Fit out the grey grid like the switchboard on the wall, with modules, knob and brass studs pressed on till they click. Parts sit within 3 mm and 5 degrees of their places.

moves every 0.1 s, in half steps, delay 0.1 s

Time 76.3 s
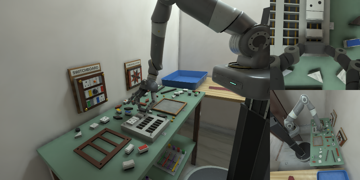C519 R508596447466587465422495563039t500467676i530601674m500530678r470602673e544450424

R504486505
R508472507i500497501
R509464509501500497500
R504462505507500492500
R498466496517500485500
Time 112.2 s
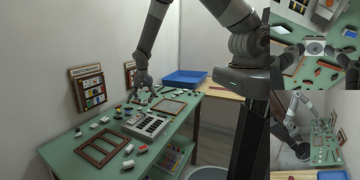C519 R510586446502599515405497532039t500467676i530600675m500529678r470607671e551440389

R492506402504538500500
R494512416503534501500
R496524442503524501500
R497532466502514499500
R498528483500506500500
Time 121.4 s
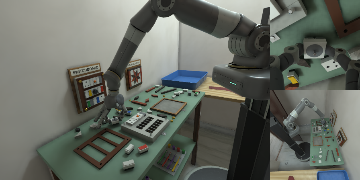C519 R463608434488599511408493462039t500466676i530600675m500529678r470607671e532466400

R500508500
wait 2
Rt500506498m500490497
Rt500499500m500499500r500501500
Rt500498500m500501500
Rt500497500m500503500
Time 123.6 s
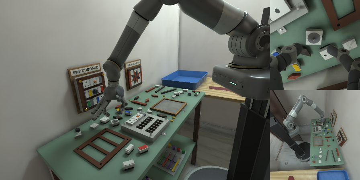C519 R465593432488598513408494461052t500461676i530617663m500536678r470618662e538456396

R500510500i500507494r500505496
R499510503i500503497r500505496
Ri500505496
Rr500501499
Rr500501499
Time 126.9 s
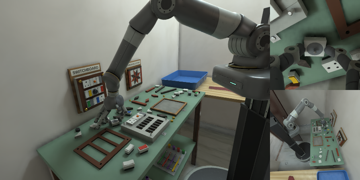C519 R463608434490598515408496462039t500467675i530606671m500530678r470606671e531467396

R501478497i500496502r500496502
R501464497i500496502r500497502
R503460496i500496502r500496502
R503462496
R501472497i500497501r500499500
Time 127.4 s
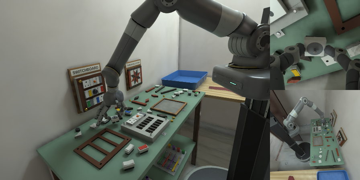C519 R464599433490598515408496462039t500467676i530599675m500530678r470599675e535461395

R501484497i500497501r500499500
R502492499i500497501r500498501
hold
Ri500498501r500497501
hold
hold
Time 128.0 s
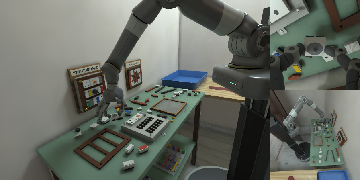C519 R464597433490598515408497462039t500467676i530595676m500530678r470595676e536459395

R500494500
R500484500
R506468499500498500500
R514458497500496500500
R539460492498488501500
R566468485497478499500
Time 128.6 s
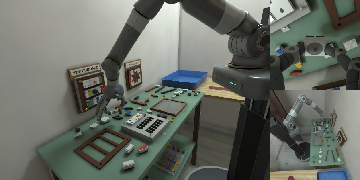C519 R466589432489598514409496459039t500467676i530595676m500530678r470595676e541451395

R589480481499470498500
R600492477500466500500
R606500475500464500500
R604502476499466498500
R594506478499468498500
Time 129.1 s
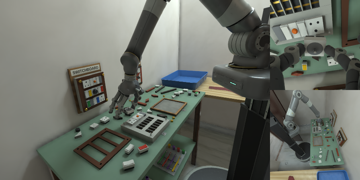C519 R492586426485598510425496433039t500467676i530595676m500530678r470595676e555435401

R580512481500472500500
R556522488500482500500
R532530493499490498500
R514528497
R504520500
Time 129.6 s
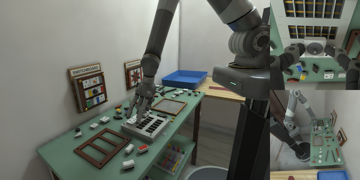C519 R508592422484598507440496420039t500467676i530595676m500530678r470595676e557433406

R500510500
hold
hold
hold
R500502500
R500506500
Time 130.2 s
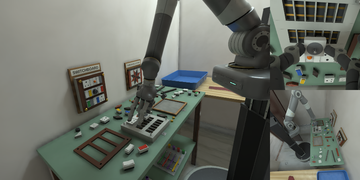C519 R509594422484598507439496421039t500467676i530595676m500530678r470595676e556434407

R500510500
R500516500
R500522500
R500524500
R500522500
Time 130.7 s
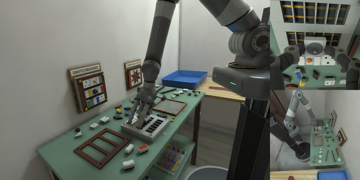C519 R509598422484599507439496421039t500467676i530595676m500530678r470595676e552438407

R502518499
R500512500
R500510500
hold
hold
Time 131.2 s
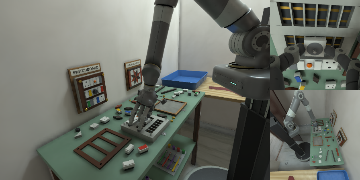C519 R509601422484598507439496421039t500467676i530595676m500530677r470595676e550439408

hold
Rt500507499m500490498
R500504500t500500501m500499500
R500502500t500498500m500501500
Rt500497500m500502500
R500500500t500497499m500503500
R501496502
R501492502i500502499r500502499
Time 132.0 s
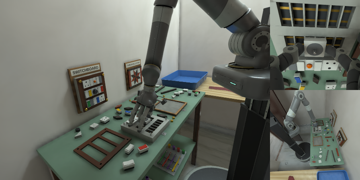C519 R509601422484598507439496421046t500464676i530595676m500533678r470595676e550439408

R500486500t500499500i500516492m500501500r500515492
R497480499497500490500i500520489m500501500r500520489
R496478500492500479500i500518489m500501500r500520488e504494500
R494484501489500478500i500512491r500516489e498502505
R496492502491500482500i500510492r500510492e493508508
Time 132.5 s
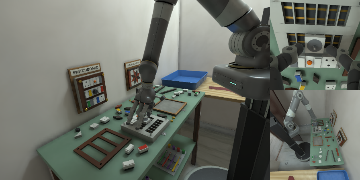C519 R508597422493600503439498421048t500463676i530614666m500535678r470615665e552438408

R500498500495500489500i500509492m500501500r500507494e494508505
hold
Ri500504497r500503497
hold
Rt500504500m500497500
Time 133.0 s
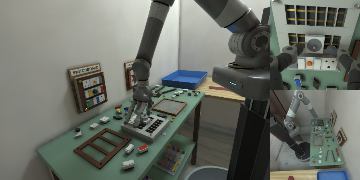C519 R508596422500600500439500421049t500463676i530625657m500535678r470623658e551439409

Rt500511500m500489500
R500502500t500511500
Rt500511500m500489500
R498502501t500504499m500494499r500503497
R498502501t500517494i500497503m500475490r500500499
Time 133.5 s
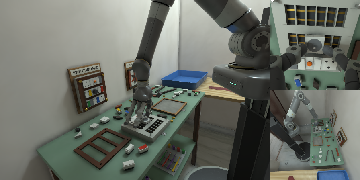C519 R508596422500600500439500421027t500474676i530625657m500524678r470621660e551439409

R500502500t500504500i500500499m500496500r500503497
R500502500t500514496i500498501m500481493r500502498
R500502500t500497503i500502498m500509505r500506494
R500502500t500507498i500499501m500490497r500504496
R500502500t500494503i500502499m500511505r500505496
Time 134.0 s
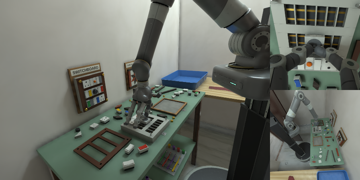C519 R508597422500600500439500421003t500484674i530624657m500510674r470619662e551439409

R500502500
R500502500r500508493
R500504500r500505496
R500506500
R500514500
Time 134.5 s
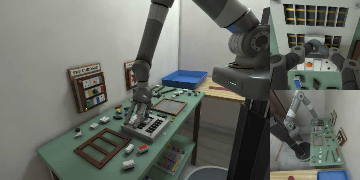C519 R508598422500600500439500421014t500480676i530625657m500518678r470625657e550440409

R500522500m500502501
R501528502t500499500
R501532502
R500528500m500502501
R500530500t500500501i500499501m500497500r500499501
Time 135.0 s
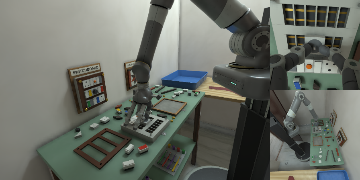C519 R508599422499600500439500421015t500480674i530625657m500518677r470625657e549441409

Rt500507499i500496503m500487496r500494505
Rt500514495i500493506m500476490r500493506
R500530500t500522491i500492507m500465482r500493506
R498528496498500501500t500516494i500492506m500474487r500492506
R502524499t500509498i500492506m500482492r500492506
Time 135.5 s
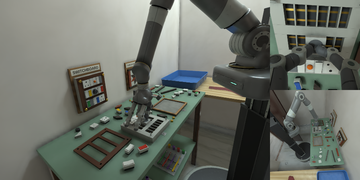C519 R508600422500600501439501421000t500488671i530618663m500509674r470618662e548442408

R502522499t500505500i500496503m500489496r500495503
R502514499t500502500i500502498m500496499r500502499
R502504499t500499500i500505496m500501500r500506496
R502482499t500498500m500502500
R500456496t500497500m500503500
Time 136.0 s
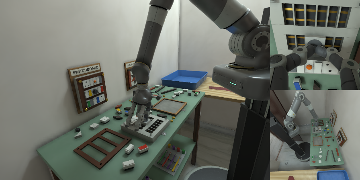C519 R508600422500600500439500421001t500487671i530615664m500511674r470617664e550441409

R490438476t500492501i500503498m500508501r500501499
R477438449t500481503i500505496m500519503r500503497
R461458417498498501500t500480504i500505496m500521503r500505496
R452482394t500483503i500505496m500517502r500505496
R448496385498498501500t500489502m500510501r500508493
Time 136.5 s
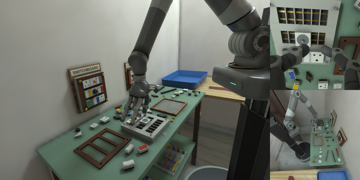C519 R502586408499600499439499421036t500470674i530622660m500529677r470618663e555435398

R448500385496498502500i500502498m500505501r500505496
R453506396r500503497
R460514410496498502500i500501499
R472526438i500503497r500502498
R485534465
